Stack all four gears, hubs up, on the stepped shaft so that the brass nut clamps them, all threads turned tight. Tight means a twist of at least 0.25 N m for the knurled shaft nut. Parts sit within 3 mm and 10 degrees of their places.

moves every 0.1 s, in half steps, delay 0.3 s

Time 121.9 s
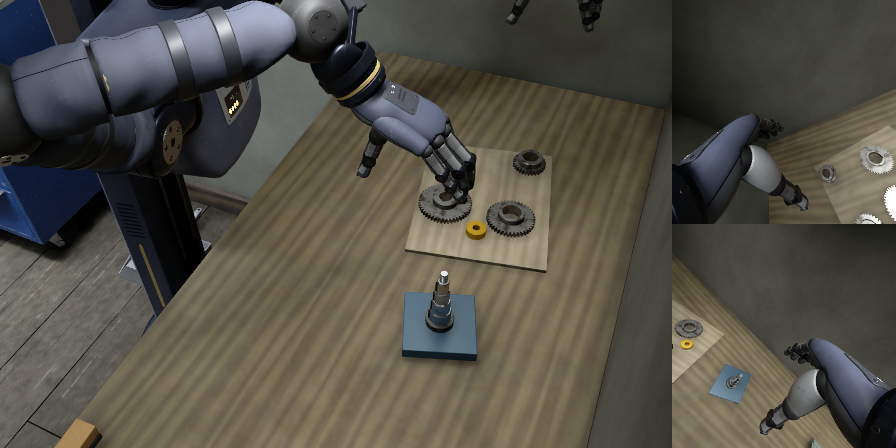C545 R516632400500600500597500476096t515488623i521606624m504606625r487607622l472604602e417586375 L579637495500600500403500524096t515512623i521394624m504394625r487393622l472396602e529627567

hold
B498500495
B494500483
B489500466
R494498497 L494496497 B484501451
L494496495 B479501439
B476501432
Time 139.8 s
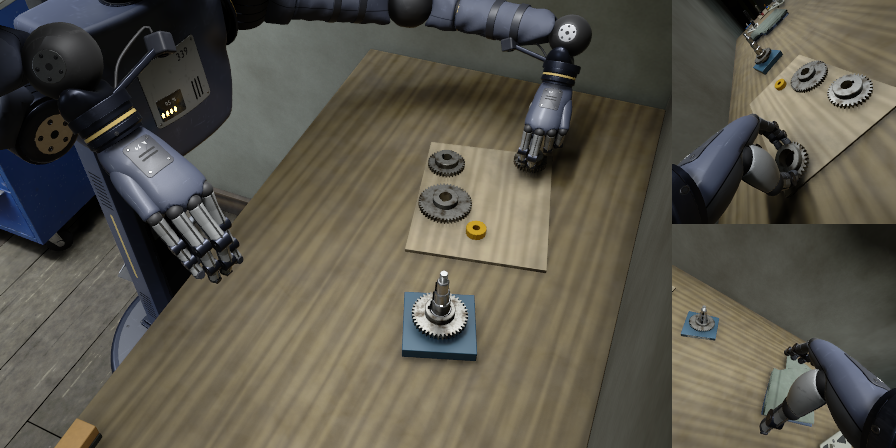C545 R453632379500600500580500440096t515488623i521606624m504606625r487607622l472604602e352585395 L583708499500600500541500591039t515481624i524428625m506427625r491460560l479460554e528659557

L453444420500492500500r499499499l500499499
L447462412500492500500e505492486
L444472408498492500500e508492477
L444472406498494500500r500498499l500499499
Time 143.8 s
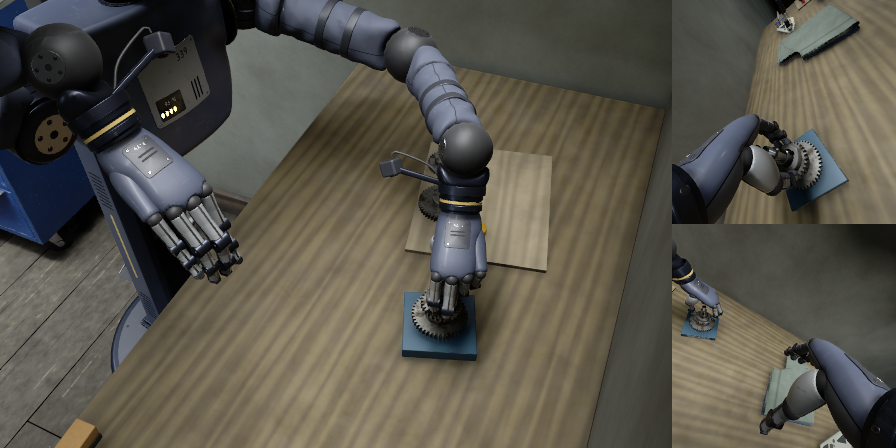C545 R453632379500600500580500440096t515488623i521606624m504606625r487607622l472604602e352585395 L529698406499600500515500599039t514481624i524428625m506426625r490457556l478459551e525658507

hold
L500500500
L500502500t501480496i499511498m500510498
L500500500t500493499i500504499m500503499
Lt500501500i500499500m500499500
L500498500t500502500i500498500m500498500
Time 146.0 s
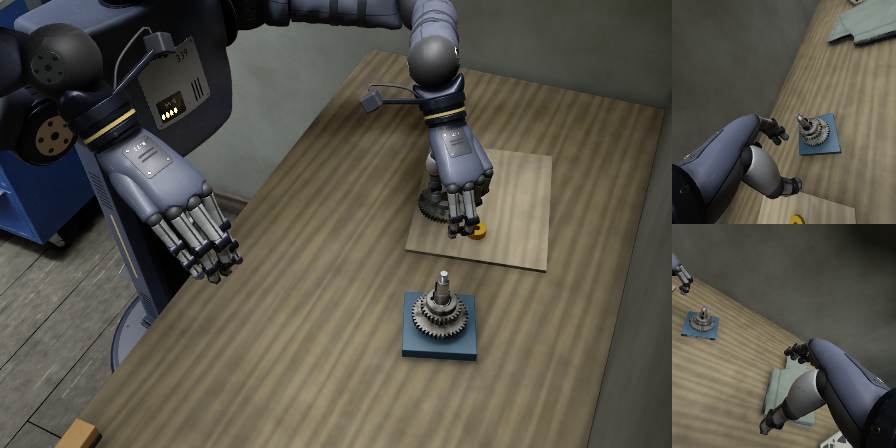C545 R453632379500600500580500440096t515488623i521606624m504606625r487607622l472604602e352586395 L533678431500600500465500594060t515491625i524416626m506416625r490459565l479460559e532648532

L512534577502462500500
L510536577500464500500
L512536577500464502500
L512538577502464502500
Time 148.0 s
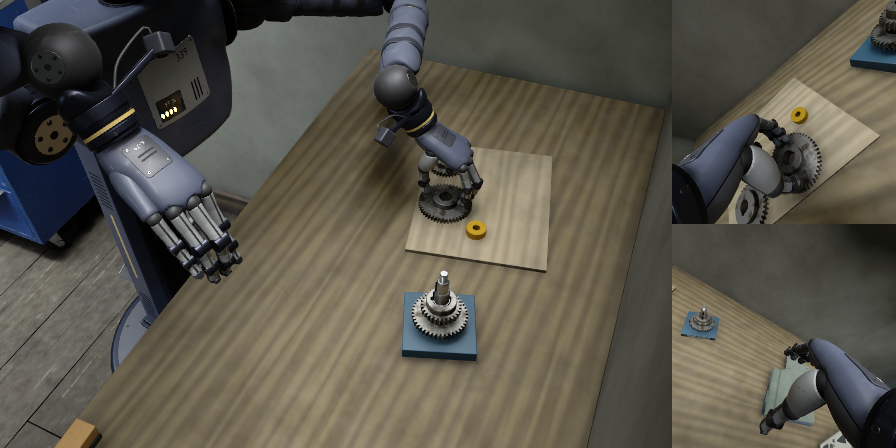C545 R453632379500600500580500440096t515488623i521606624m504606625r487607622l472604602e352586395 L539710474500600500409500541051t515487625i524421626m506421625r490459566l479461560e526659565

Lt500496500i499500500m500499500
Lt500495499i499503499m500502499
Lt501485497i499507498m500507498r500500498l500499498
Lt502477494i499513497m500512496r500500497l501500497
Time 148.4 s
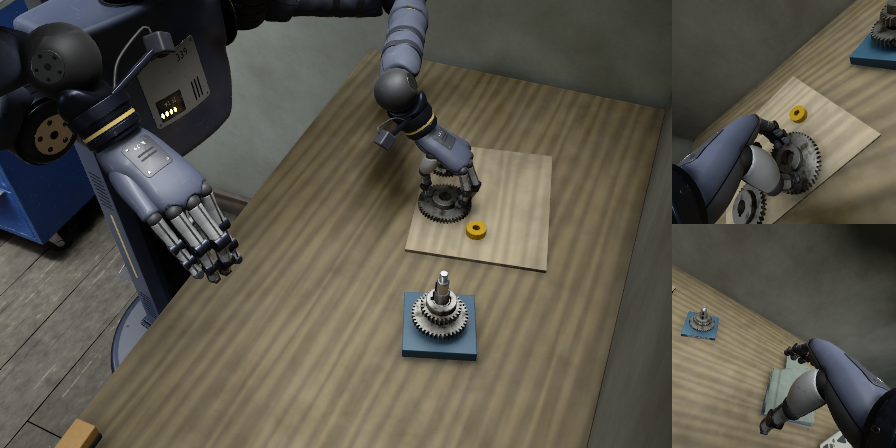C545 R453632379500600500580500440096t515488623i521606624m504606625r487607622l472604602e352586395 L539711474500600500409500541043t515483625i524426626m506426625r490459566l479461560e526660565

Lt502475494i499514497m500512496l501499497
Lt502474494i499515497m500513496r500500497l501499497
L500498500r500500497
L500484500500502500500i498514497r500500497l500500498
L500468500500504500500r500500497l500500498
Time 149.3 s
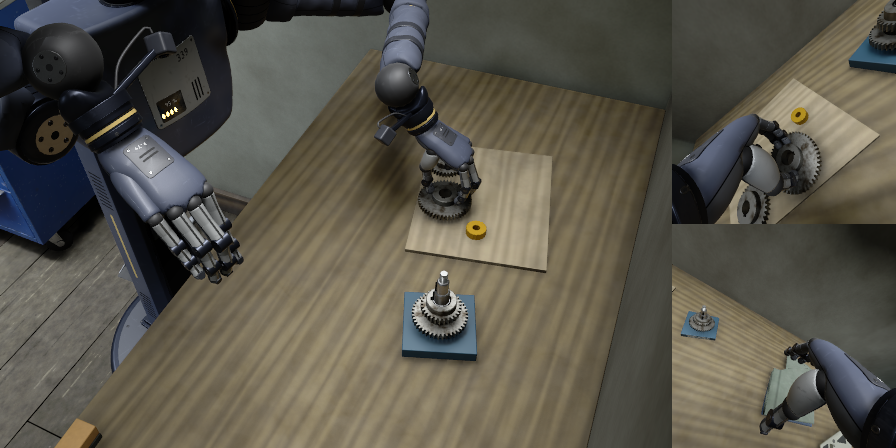C545 R453632379500600500580500440096t515488623i521606624m504606625r487607622l472604602e352586395 L539708474500600500410499543039t515481624i524427625m507427625r490459559l479460554e526659565

L492432447500536500500r499499499l500499499e515476469
L488442433500536500500e518480452
L488452427500536500500e518486444
L488458423500536500500e517486438
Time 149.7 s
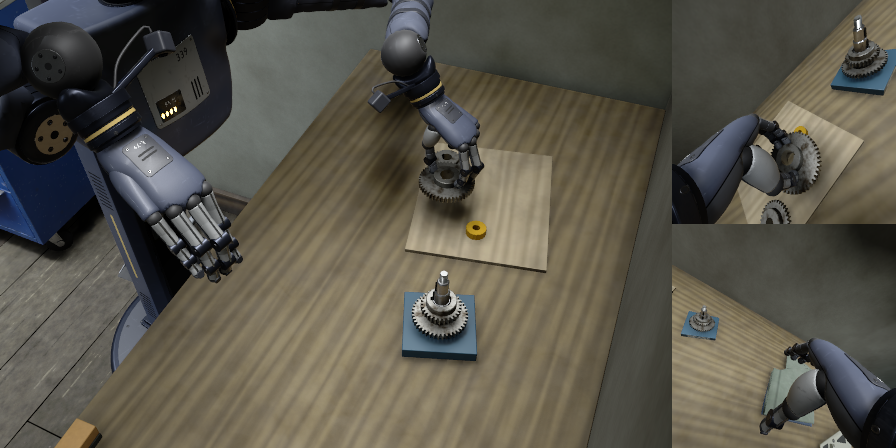C545 R453632379500600500580500440096t515488623i521606624m504606625r487607622l472604602e352586395 L538692468500600500422500563039t515481624i524427625m507427625r490459557l479459552e527653565

L486462423500536500500
L486462421500536500500
L487460421498536500500
L488462423498536500500
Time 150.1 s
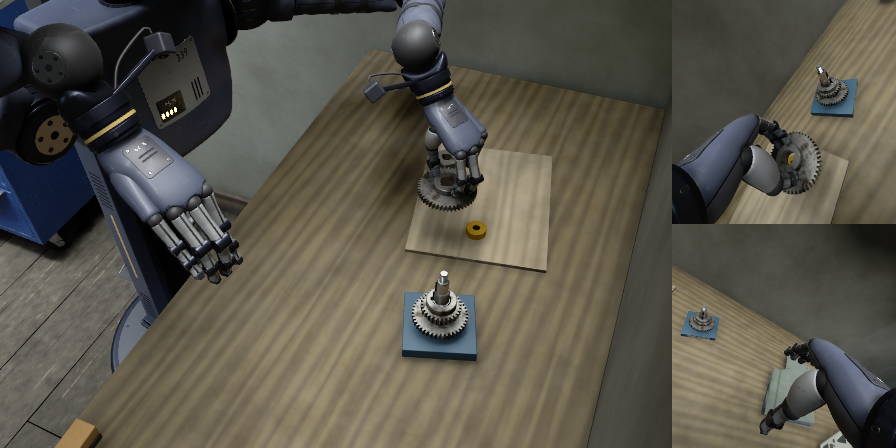C545 R453632379500600500580500440096t515488623i521606624m504606625r487607622l472604602e352586395 L536683453500600501441499581039t515481624i524427625m507427625r490458556l478458551e531650553

L488464423498536498500
L486468421498536498500
L485476417500536500500
L485482417500534500500
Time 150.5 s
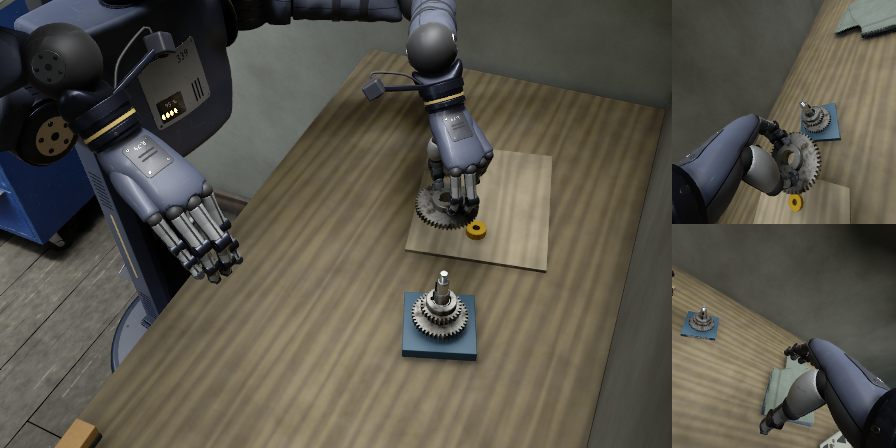C545 R453632379500600500580500440096t515488623i521606624m504606625r487607622l472604602e352586395 L534676436500600501465499594039t515481624i524427625m507427625r490458556l478458551e533648538

L488490423498532500500
L488496431498530500500e480496431
L489502445498524500500e481496445
L491504459498520498500e484500457
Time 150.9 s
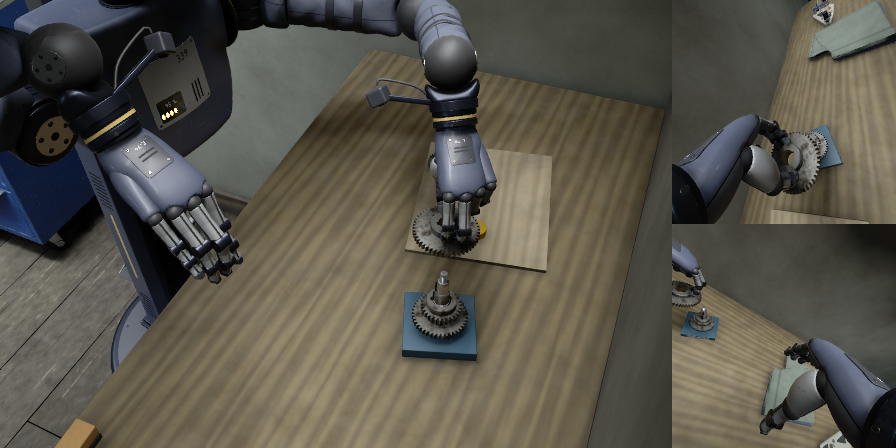C545 R453632379500600500580500440096t515488623i521606624m504606625r487607622l472604602e352586395 L531672418500600501490499600039t515481624i524427625m507427625r490458556l478458551e531646521

L494510476500512498500e490504475
L497510488t503474493r500499499e495504488
L500504498e498504498
Le500502502
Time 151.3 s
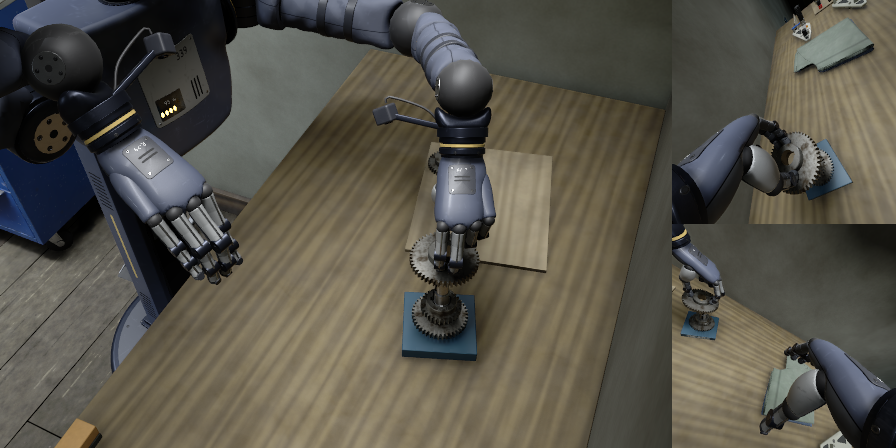C545 R453632379500600500580500440096t515488623i521606624m504606625r487607622l472604602e352585394 L529674407500600500508500600039t515481624i524427625m507427625r490458556l478458551e527646508

hold
hold
hold
L498494500500502500500
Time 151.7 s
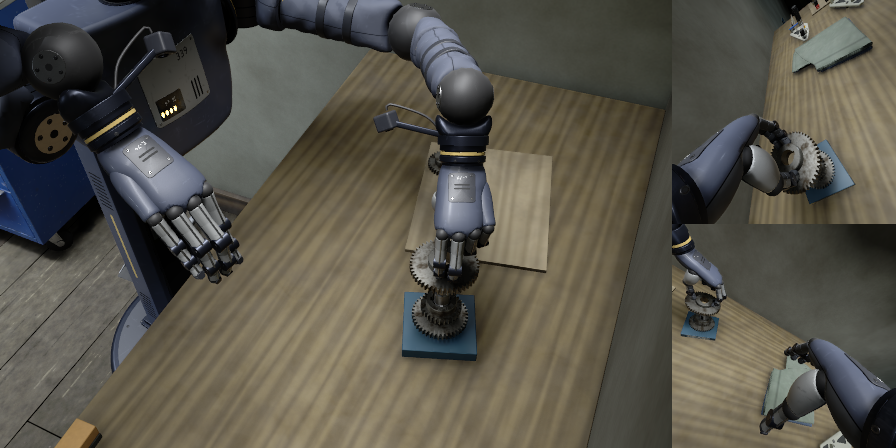C545 R453632379500600500580500440096t515488623i521606624m504606625r487607622l472604602e352585394 L529676406500600500508500600039t516481624i524427625m507427625r490457556l478458551e526647506

L500498500
L502504500500500502500
L502518500
L500536500
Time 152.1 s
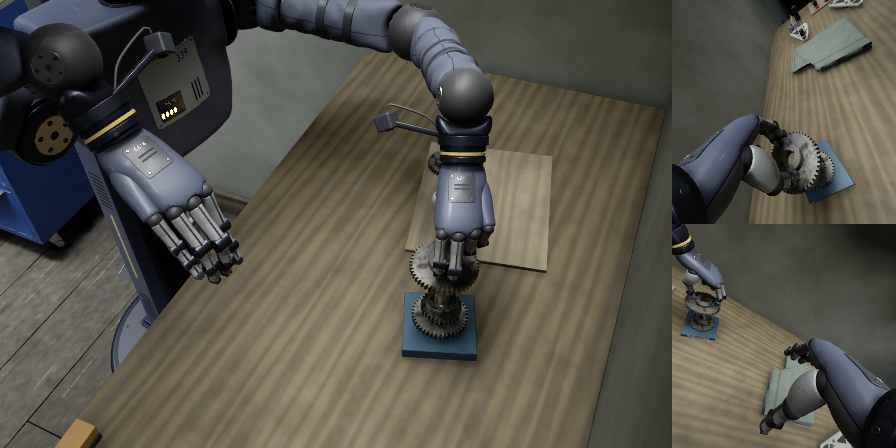C545 R453632379500600500580500440096t515488623i521606624m504606625r487607622l472604602e352586395 L529676406500600500509500600039t516481624i524427625m507427625r490457556l478458551e526647506

L500544500
L500540502
L500528502
L498520502
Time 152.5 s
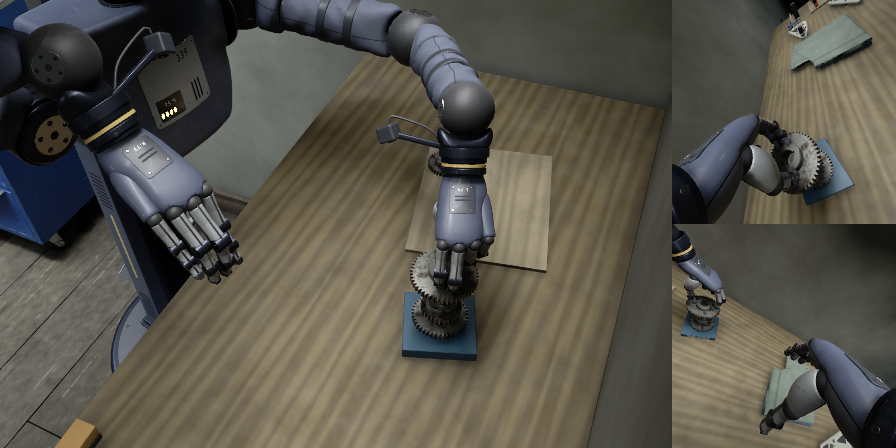C545 R453632379500600500580500440096t515488623i521606624m504606625r487607622l472604602e352586395 L529682406499600500509500600039t516481624i524427625m507427625r490457556l478458551e526649506

L498516500
L498516500
L498516500
L498514502e500504504
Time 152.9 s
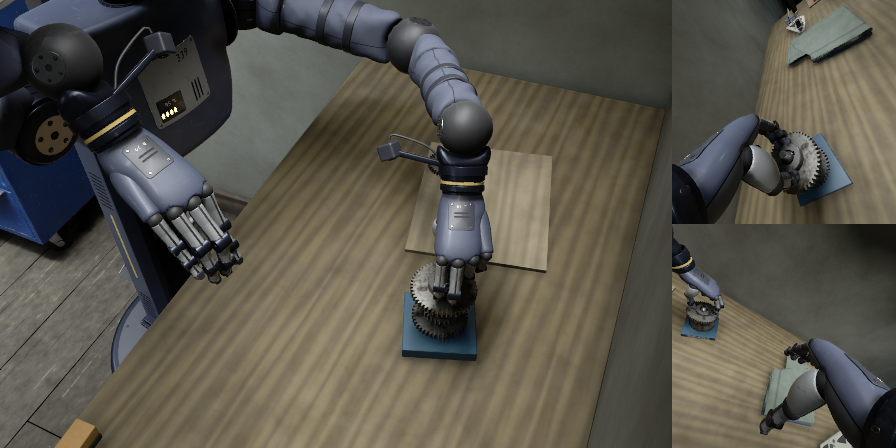C545 R453632379500600500580500440096t515488623i521606624m504606625r487607622l472604602e352586395 L530689406499600500509500600039t516481624i524427625m507427625r490457556l478458551e526654507

L498510502e500502504
Le500500502
L500498500
hold
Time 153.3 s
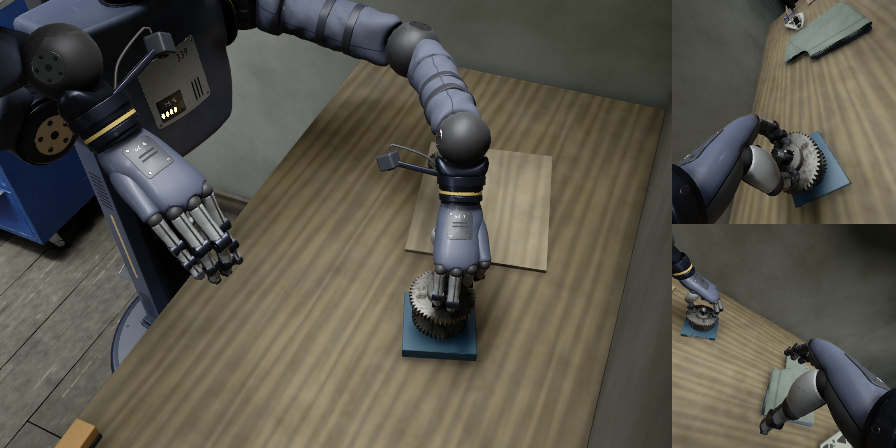C545 R453632379500600500580500440096t515488623i521606624m504606625r487607622l472604602e352586395 L529693406499600500509500600039t516481624i524427625m507427625r490457556l478458551e525656507

hold
L498500500t501487498i499507499m500506499
L498498502t500501500i500501500m500501500
Lt500501500i500499500m500499500
L500492502t500502500i500497500m500497500
L500474500500502500500t500503500i500496500m500496500
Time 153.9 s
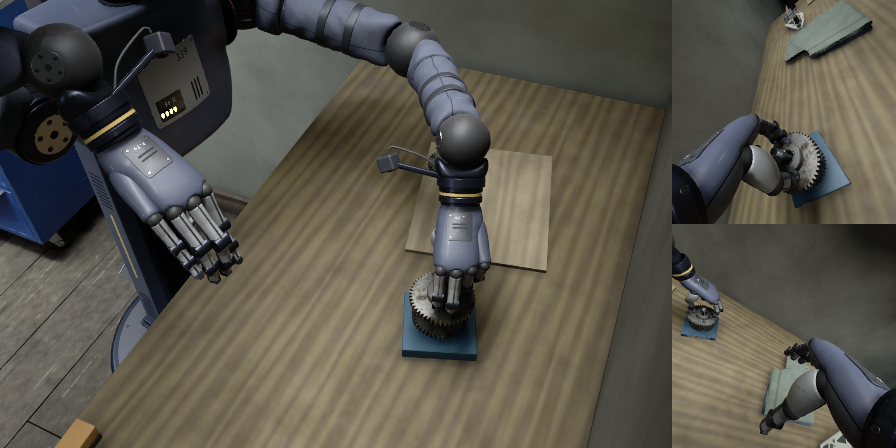C545 R453632379500600500580500440096t515488623i521606624m504606625r487607622l472604602e352585395 L529694406499600500509500600040t516482624i524427626m507427625r490457556l478458551e525656507

L500452502500506498500t500507500i500493500m500493500r500501502l500501501
L501430512500516498500t500507500i499492500m500492500r500503503l500500503
L502420526500526500500r500502506l500501504
L509440557500534500500t499501500r500501504e517472531
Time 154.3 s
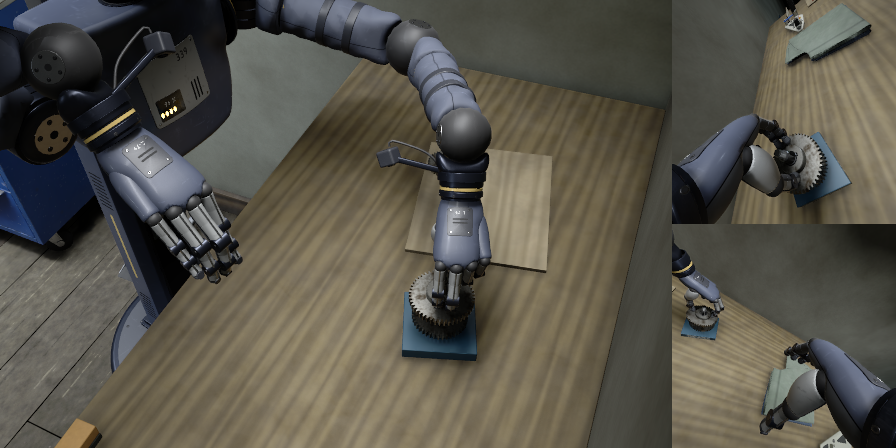C545 R453632379500600500580500440096t515488623i521606624m504606625r487607622l472604602e352585395 L529690406499600500510500600047t516485625i525423626m507423625r490457556l478458551e526655507

L513468587500538500500l501503504
L517492607500538500500r500500502l501502503
L515510611500538502500r500500502l501501503
L515522607502538502500r500500502
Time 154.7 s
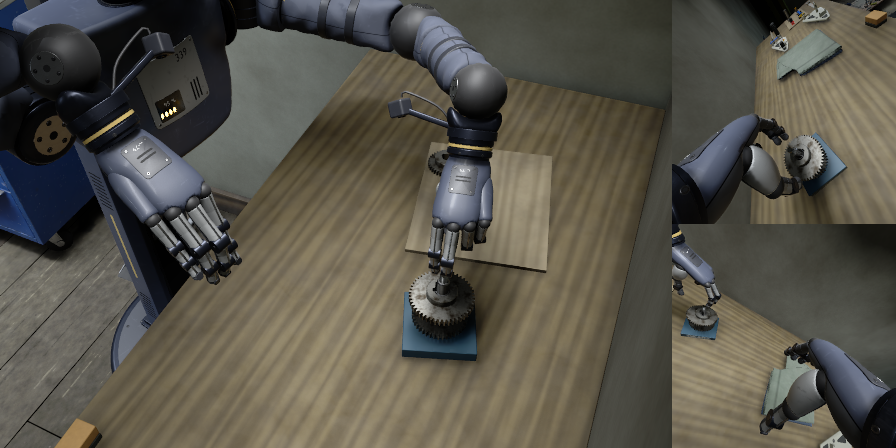C545 R452632379500600500580500440096t515488623i521606624m504606625r487607622l472604602e352586395 L530677412500600500526500597060t515491625i524416626m507416625r490460561l478459555e527649510

L515528605502538502500r500500502
L515530605502538500500r500500502l500500501
L517532605502538500500r500500502e500516570
L517532605502538502500e498508568
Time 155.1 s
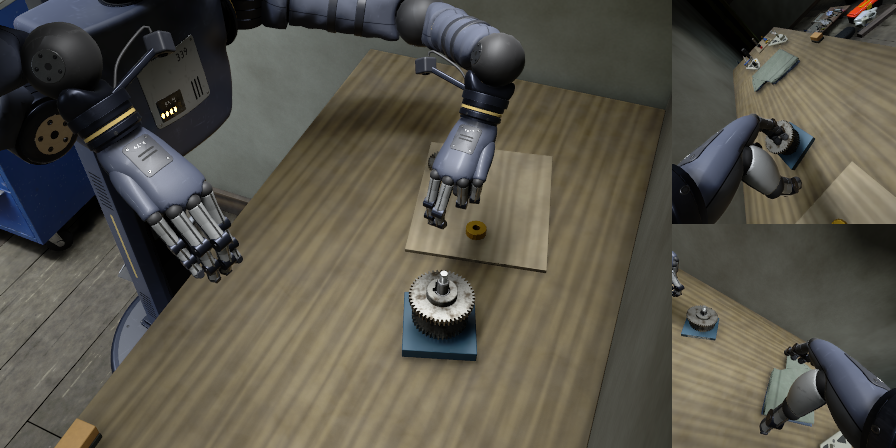C545 R453632379500600500580500440096t515488623i521606624m504606625r487607622l472604602e352586395 L534678437500600499554500584059t515490625i524416626m507416625r490460564l479461559e531652526

L515532605502538502500
L515532605502538500500
L515534605502538500500
L517532605502538502500
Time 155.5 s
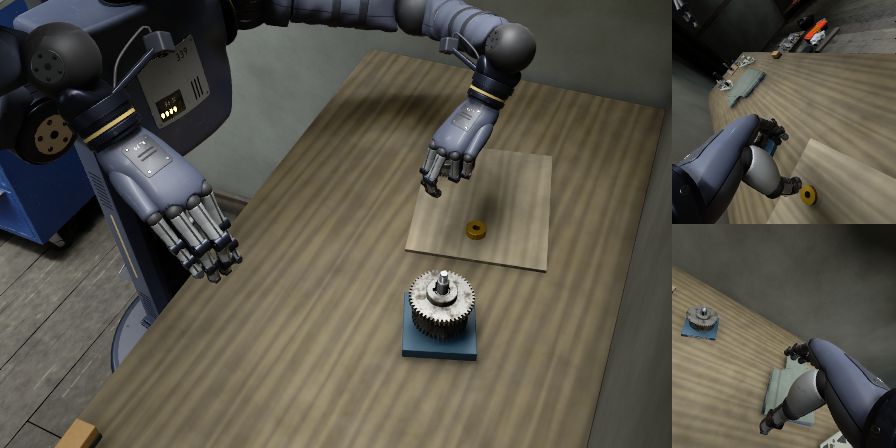C545 R453632379500600500580500440096t515488623i521606624m504606625r487607622l472604602e352586395 L537684459500600499575500566059t515490625i524416626m507416625r490460566l478461560e531656541

L517532605500538502500
L516534603500536500500
L514536597502534500500
L510542577502532500500
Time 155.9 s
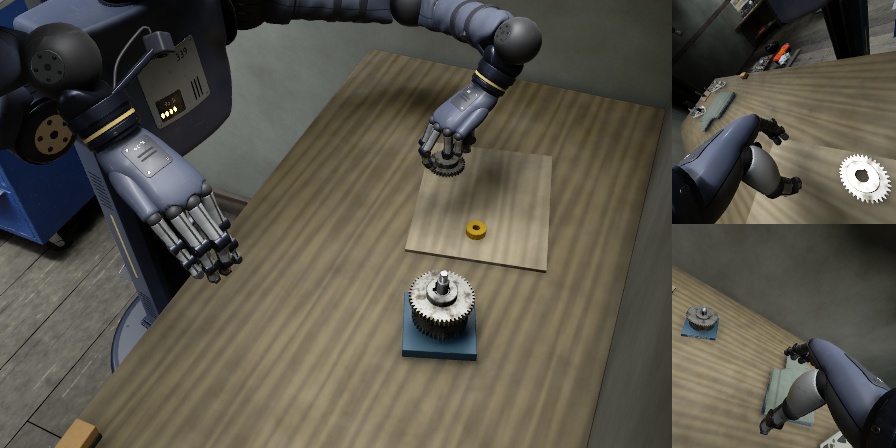C545 R453632379500600500580500440096t515488623i521606624m504606625r487607622l472604602e352586395 L540691481500600500591500542059t515490625i524416626m507416625r490460566l478461560e529658554

L506548554502528500500
L504548528502520500500e497504506
L503538508502514500500
L500522500
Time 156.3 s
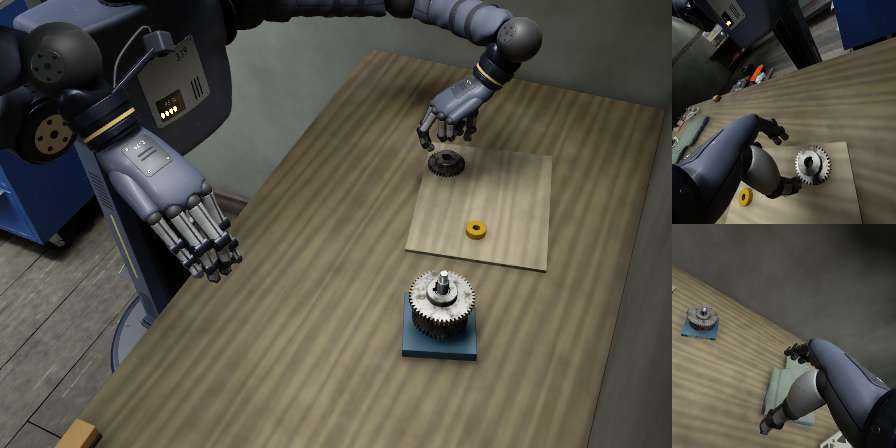C545 R453632379500600500580500440096t515488623i521606624m504606625r487607622l472604602e352586395 L543699499500600499598500519059t515490625i524416626m507416625r490460566l478461560e526659564

hold
L500500500500500500500
hold
L500502500t500496500i500504500m500504500
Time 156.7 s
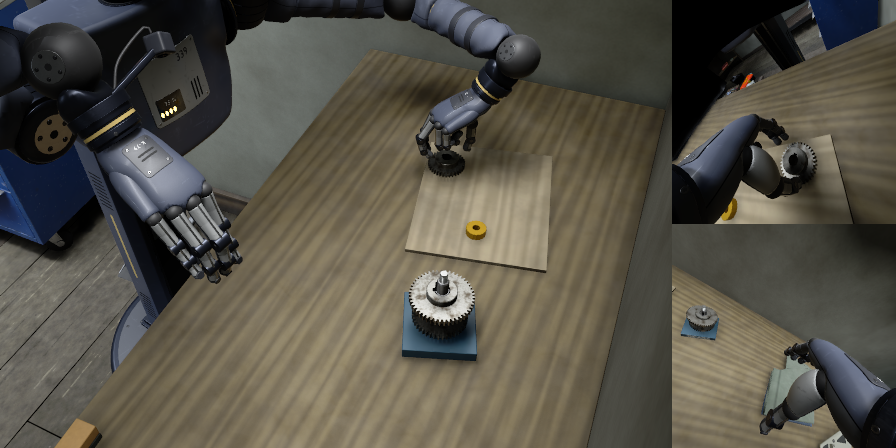C545 R453632379500600500580500440096t515488623i521606624m504606625r487607622l472604602e352585395 L543706501500600500599500511059t515490625i524416626m507416625r490460566l478461560e526660564

L500514500m500505500
L500528500t500496500i500505500m500505500
L500528500t500496500i500505500m500505500
L500518500t500496500i500505500m500505500
L500508500t500496500i500506500m500505500
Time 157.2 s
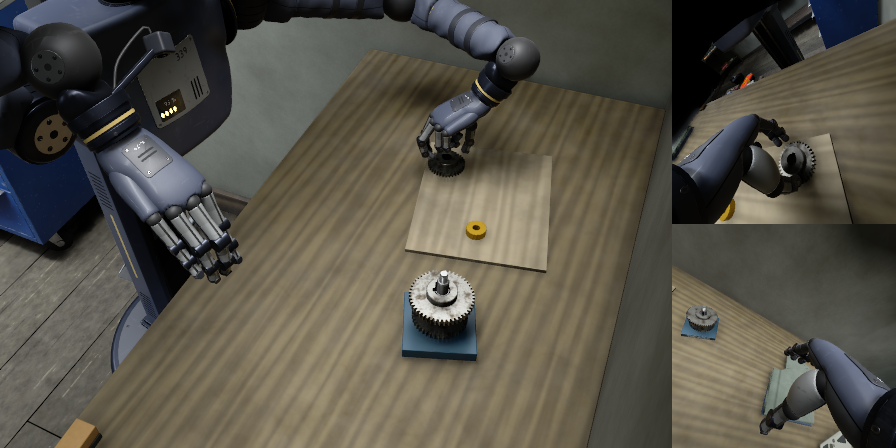C545 R453632379500600500580500440096t515488623i521606624m504606625r487607622l472604602e352585395 L543708501500600500599500510052t515487625i524419626m507420625r490460566l478461560e526660564

Lt500496500i500506500m500505500
Lt500495500i500506500m500501500
Lt500495499i500502499m500502499
Lt501485497i499506498m499506498r500499498l501499498
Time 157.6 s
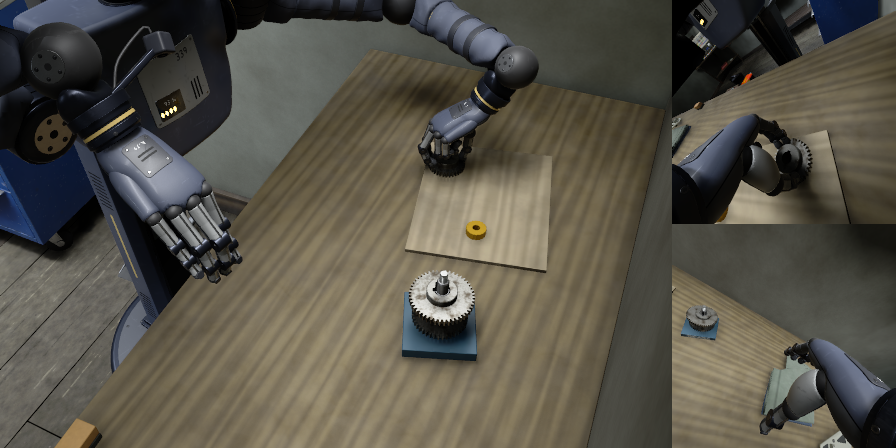C545 R453632379500600500580500440096t515488623i521606624m504606625r487607622l472604602e352585395 L543711501500600500599500511043t515484625i524426626m507426626r490460566l478461560e525662564

Lt502475494i499511497m499511496r500500497
Lt502474493i499513497m499512496r500500497l501500497
Lt502474493i499514497m500514496r500500497l500500497
Lt502475494i498514497r500500497
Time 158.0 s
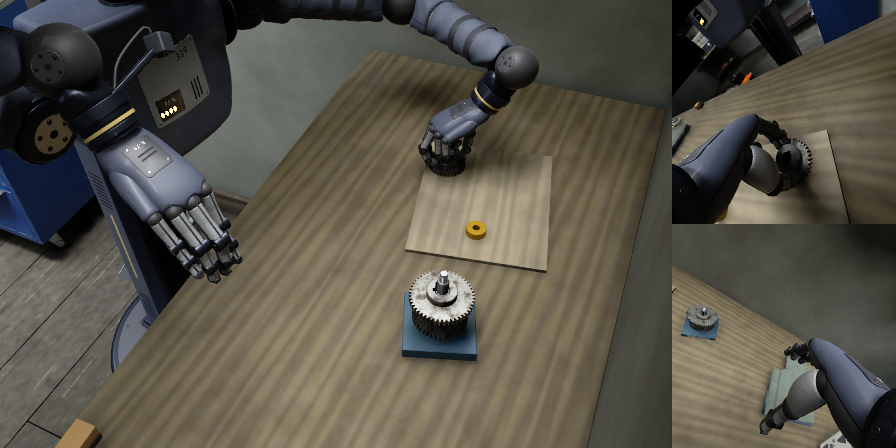C545 R453632379500600500580500440096t515488623i521606624m504606625r487607622l472604602e352585395 L543711501500600500599500511040t515482624i524427625m506427625r490459565l479461559e526662564

L500498500r500500497l500500498
L500482500r500500497l501499498
L500462500500498500500
L499434492500492500500t502474493m500513496r500499497l500499498
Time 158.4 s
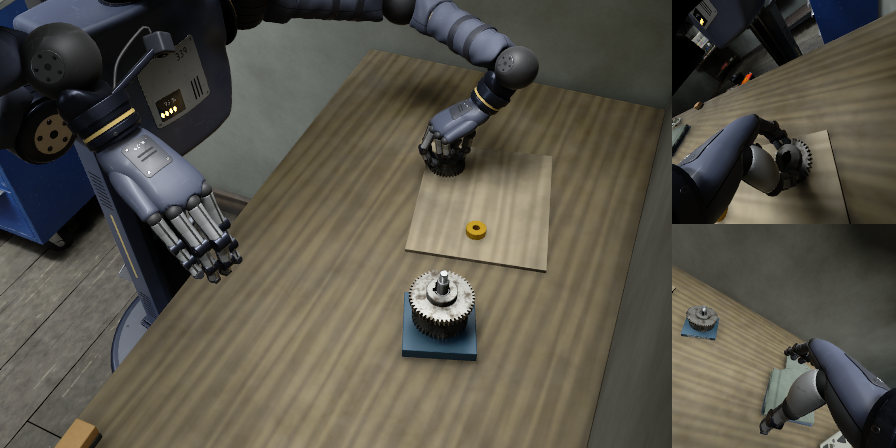C545 R453632379500600500580500440096t515488623i521606624m504606625r487607622l472604602e352585395 L543711501500600500599500511038t515481624i524428625m506427625r490460561l479460555e526662564

L495414482500484500500
L490412457500482500500
L488424431500480500500r499499499l500499499
L486444407500478500500e519486440
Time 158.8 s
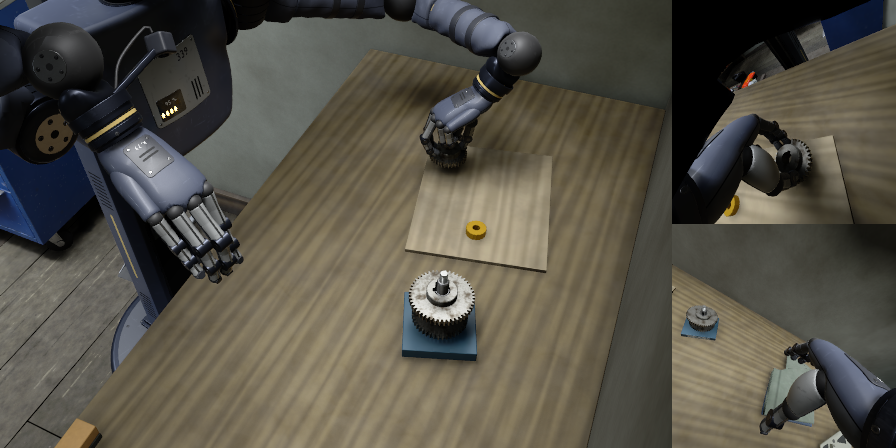C545 R453632379500600500580500440096t515488623i521606624m504606625r487607622l472604602e352585395 L543702500500600500599500515039t515481624i524428625m506427625r490459558l479459553e526660564

L486458397500478500500e518488430
L483466393500480500500r500498499l500500499e514492427
L481468393498480500500e510494425
L481468393498478498500e508488423
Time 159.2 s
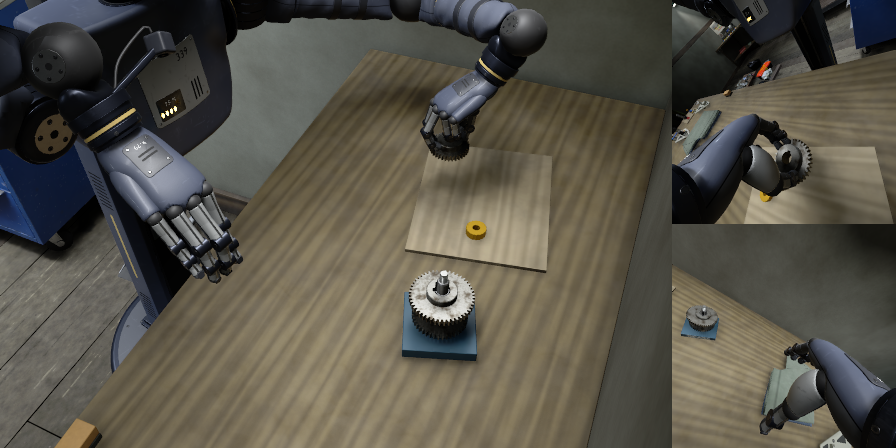C545 R453632379500600500580500440096t515488623i521606624m504606625r487607622l472604602e352585395 L541688485500600501596500530039t515481624i524428625m506427625r490458557l478458552e529656556

L483468395498478498500e504484423
L483468395500478500500e499482420
L483468395500480500500e495480416
L483468393498480498500e491478416
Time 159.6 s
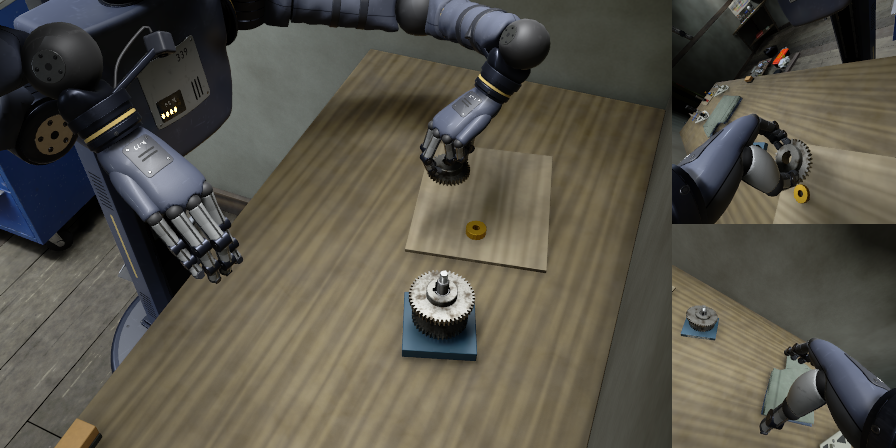C545 R453632379500600500580500440096t515488623i521606624m504606625r487607622l472604602e352586395 L537682462500600500590500544039t515481624i524428625m506427625r490457556l478458551e532655540

L483468393498478498500e485476419
L483474393500478500500e479472415
L483478395500480500500e473472412
Re500500500 L484486399498480498500e469476418
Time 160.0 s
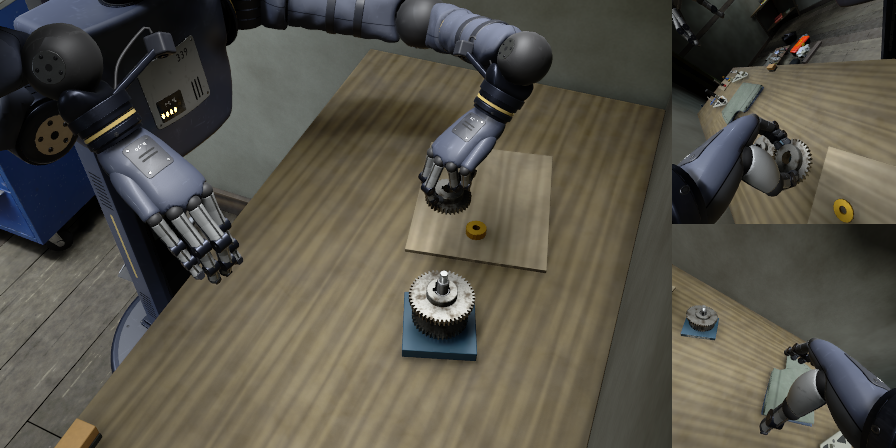C545 R453632379500600500580500440096t515488623i521606624m504606625r487607622l472604602e352586395 L534676439500600500582500557039t515481624i524428625m506427625r490457556l478458551e531650522

L484494407498482498500e468476424
L488502425498486498500
L491506443498488498500
L495512466
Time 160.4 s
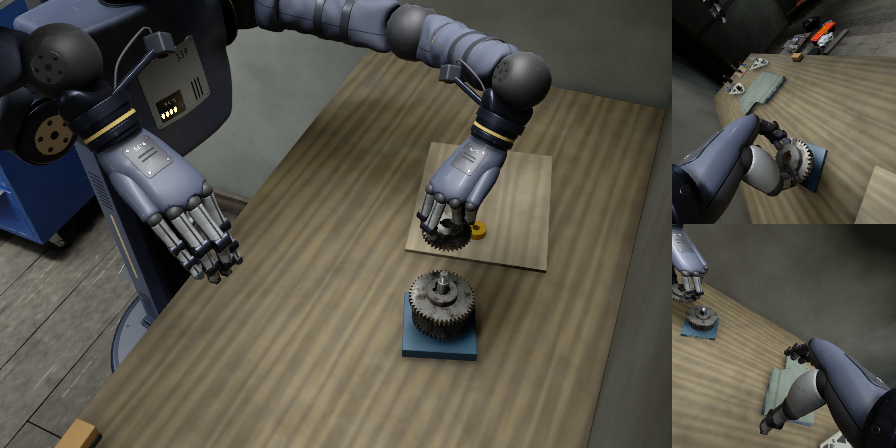C545 R453632379500600500580500440096t515488623i521606624m504606625r487607622l472604602e352585395 L531672417499600501572500569039t515481624i524428625m506427625r490457556l478458551e525645504

L499514486
L500508498500498500500
hold
hold
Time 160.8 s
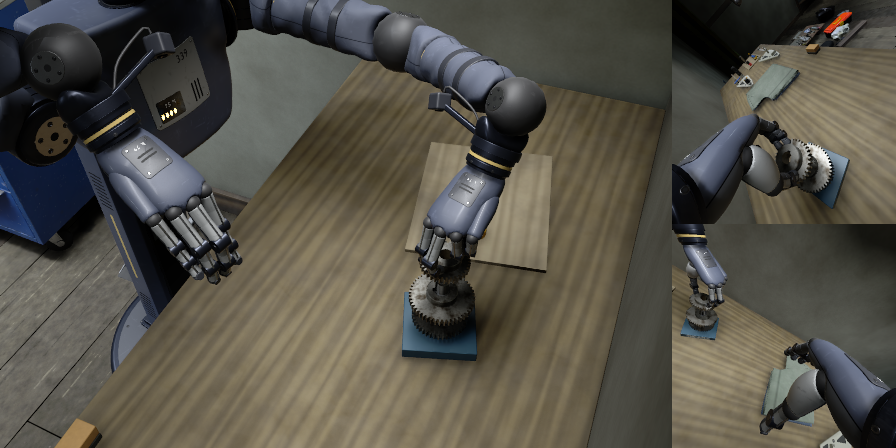C545 R453632379500600500580500440096t515488623i521606624m504606625r487607622l472604602e352586395 L529675406500600500568500574039t515481624i524428625m506427625r490457556l478458551e519643493

hold
L498504500498500498500
L498512498
L500522500498500498500
L500528500
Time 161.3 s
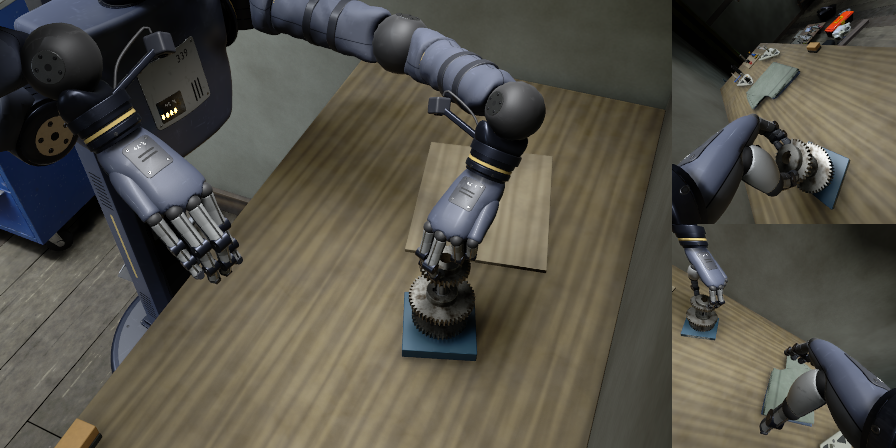C545 R453632379500600500580500440096t515488623i521606624m504606625r487607622l472604602e352586395 L529676406500600500567500574039t515481624i524428625m506427625r490457556l478458551e519644493

L500526502
L498520502
L498518502
L498518500
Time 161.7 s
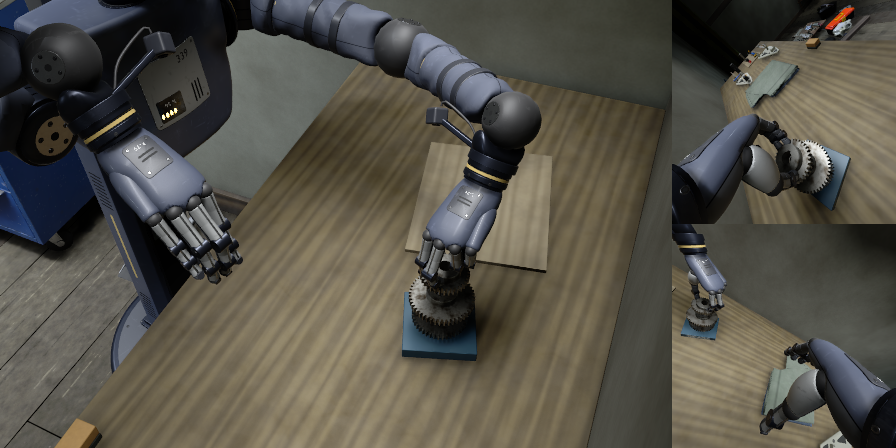C545 R453632379500600500580500440096t515488623i521606624m504606625r487607622l472604602e352586395 L529681406501600499567500574039t515481624i524428625m506427625r490457556l478458551e520647494

L500518500
L500516500
hold
L500500502
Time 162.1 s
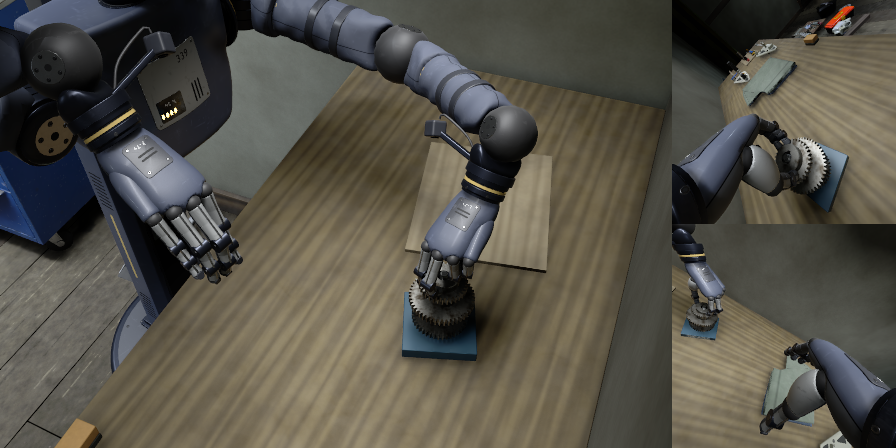C545 R453632379500600500580500440096t515488623i521606624m504606625r487607622l472604602e352586395 L529686406501600499567500574039t515481624i524428625m506427625r490457556l478458551e520650494

hold
hold
L500500500t501487498i499507499m500507498
Lt500499500i500500501m500501500
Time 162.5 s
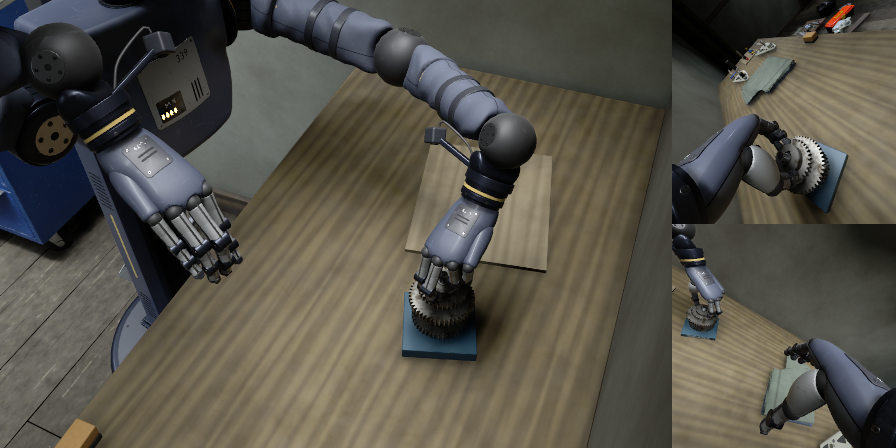C545 R453632379500600500580500440096t515488623i521606624m504606625r487607622l472604602e352586395 L529688406501600499567500574039t515482624i524427625m506427625r490457556l478458551e520651494

L498498500t500501500i500499500m500499500
L498494502t500502500i500497500m500497500
L500476502502496502500t500503500i500496500m500496500
L502456504502490502500t500503500i500496500m500496500
L510444521502480502500t500502500r500501502l500501501
L520444545500470500500t500500499r500502504l500501504e538484567
L530464568500464500500t500499500r500504505l501503504e544496595
